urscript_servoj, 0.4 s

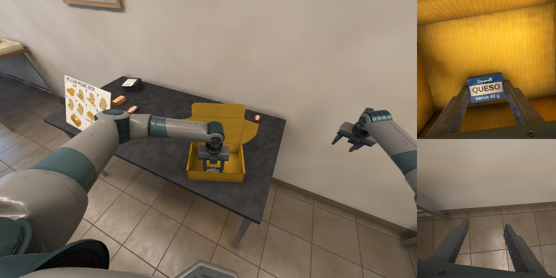R joints 63 36 -56 51 48 -68 36, 842 -494 86, 38 -17 -91, -41 -91 0, 67. L joints 69 29 -93 100 69 -80 84, 564 113 24, 0 0 -100, 20 -98 0, 64. Torso joints 763. Base. Head 15 46. Camera 135 20 709, 67 18 -72, 26 -97 0
servoj([1.0943, 0.6292, -0.9808, 0.8861, 0.8444, -1.1793, 0.6210]) # right
rq_move(122) # right
servoj([1.1995, 0.5079, -1.6283, 1.7389, 1.1995, -1.3963, 1.4715]) # left
rq_move(127) # left
set_torso([0.763])
set_base([0.000, 0.000, 0.0000])
set_head([0.2626, 0.8028])

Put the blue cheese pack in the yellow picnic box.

servoj([1.2316, 0.5154, -1.6081, 1.7713, 1.2354, -1.4350, 1.4826]) # left
rq_move(105) # left
set_head([0.2603, 0.8027])
